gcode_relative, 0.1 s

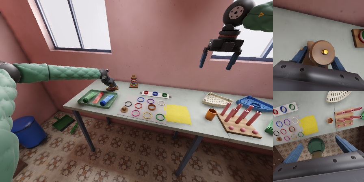R 711 -235 374, 0 0 -100, 0 -100 0, 110. L 937 483 42, 58 -3 -82, -4 -100 0, 72. Base. Camera 149 24 542, 81 21 -55, 25 -97 0

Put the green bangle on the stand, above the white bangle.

T2 G91 G1 X-10.7 Y-1.7 Z12.7
